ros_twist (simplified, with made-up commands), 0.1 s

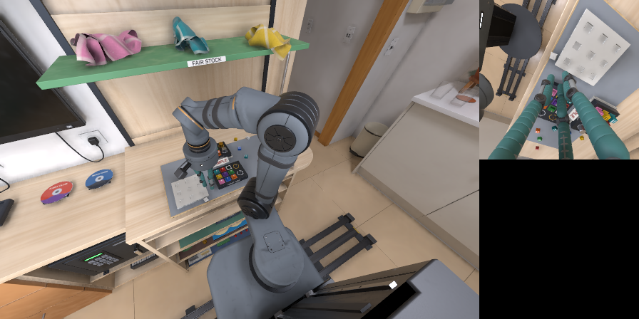R 376 101 64, 1 0 -100, 27 96 0, 21. Base. Head -24 48. Camera 12 137 581, 61 -28 -74, -41 -91 0

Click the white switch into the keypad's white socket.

twist: {linear: {x: -0.070, y: 0.047, z: -0.036}, angular: {x: -0.04, y: 0.02, z: -0.87}}
gripper: {position: 0.021}
cmd_vel: {linear: {x: 0.000, y: 0.000}, angular: {z: 0.00}}
head: {pan: 0.00, tilt: 0.00}
